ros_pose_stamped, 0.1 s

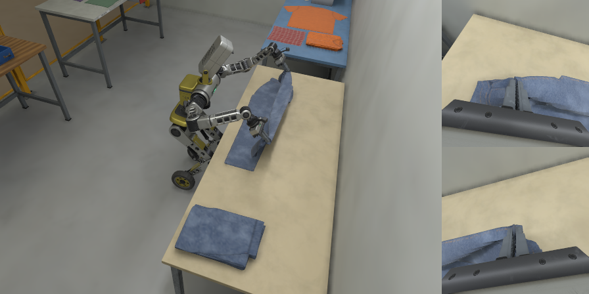R 558 -397 1019, 69 -1 -72, -2 -100 -1, 5. L 549 423 997, 69 -2 -72, -2 -100 1, 3. Base. Camera 630 -1663 2205, -18 67 -72, 95 30 4
right_pose: {position: {x: 0.5575, y: -0.3969, z: 1.0187}, orientation: {x: 0.928, y: -0.009, z: 0.373, w: 0.001}}
right_gripper: {position: 0.0049}
left_pose: {position: {x: 0.5494, y: 0.4234, z: 0.9967}, orientation: {x: 0.927, y: -0.010, z: 0.375, w: 0.007}}
left_gripper: {position: 0.0034}
base: {forward: 0.0000, left: 0.0000, turn_left: 0.000}

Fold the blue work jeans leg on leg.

right_pose: {position: {x: 0.5573, y: -0.3974, z: 1.0186}, orientation: {x: 0.928, y: -0.010, z: 0.373, w: 0.001}}
right_gripper: {position: 0.0023}
left_pose: {position: {x: 0.5495, y: 0.4237, z: 0.9969}, orientation: {x: 0.927, y: -0.009, z: 0.374, w: 0.004}}
left_gripper: {position: 0.0000}
base: {forward: 0.0002, left: 0.0000, turn_left: 0.000}
